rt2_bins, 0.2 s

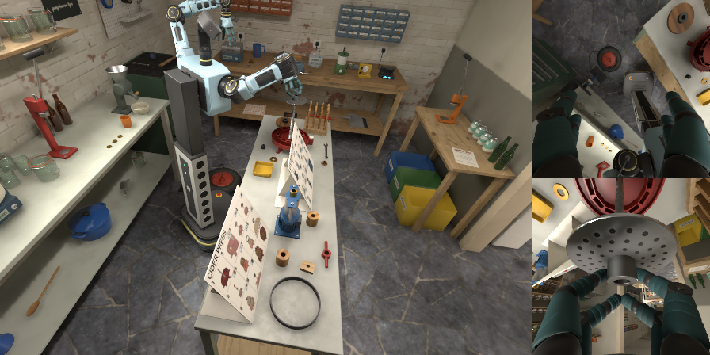R 473 -297 357, 6 -67 -74, 100 9 0, 31, tips 19 -23 131, 19 25 131, -19 6 126, -19 -6 126. L 370 259 533, 0 0 -100, 0 -100 0, 112, tips 19 66 131, 19 -66 131, -19 -66 131, -19 66 131. Base. Camera -692 -1284 1022, 52 54 -66, 75 -66 6

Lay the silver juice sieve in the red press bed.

0 127 128 128 128 128 128 219 128 128 128 128 128 128 128 128 128 128 128 128 127 128 128 128 128 128 0 128 128 128 128 128 128 128 128 128 128 128 128 128 128 128
